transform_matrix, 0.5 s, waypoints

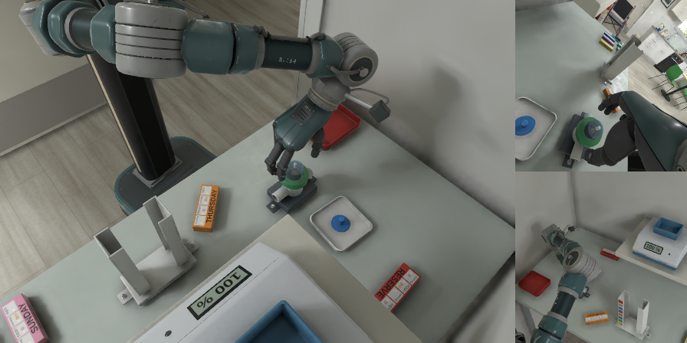R 554 -17 116, 0 1 -100, -26 -97 -1, 73, tips 15 3 124, 24 91 126, 6 91 125, -10 40 66, -21 39 59. Camera 800 -410 738, -38 43 -82, 75 66 -1
matrix: 0.965 -0.262 0.001 0.554 -0.262 -0.965 0.007 -0.017 -0.001 -0.007 -1.000 0.116; gripper: 0.073; thumb: 0.015 0.003 0.124; index: 0.024 0.091 0.126; middle: 0.006 0.091 0.125; ring: -0.010 0.040 0.066; little: -0.021 0.039 0.059

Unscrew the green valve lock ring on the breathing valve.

matrix: 0.965 -0.262 0.001 0.551 -0.262 -0.965 0.007 -0.019 -0.001 -0.007 -1.000 0.076; little: -0.021 0.039 0.058
